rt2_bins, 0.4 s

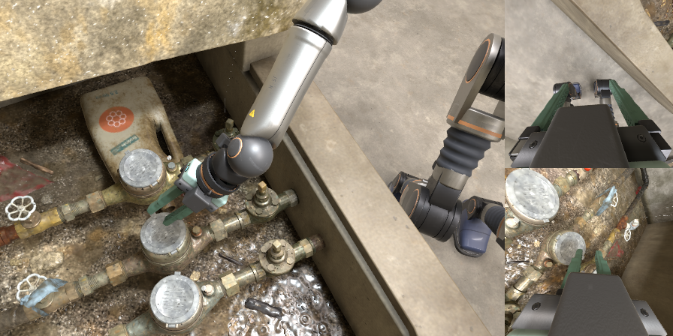R 450 -689 625, 30 -57 -76, -11 -82 57, 25. L 343 -54 766, 0 0 -100, 0 -100 0, 80. Camera 703 -487 1358, -47 -10 -88, -31 95 7

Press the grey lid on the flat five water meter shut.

0 125 132 162 128 128 128 6 128 128 128 128 128 128 0
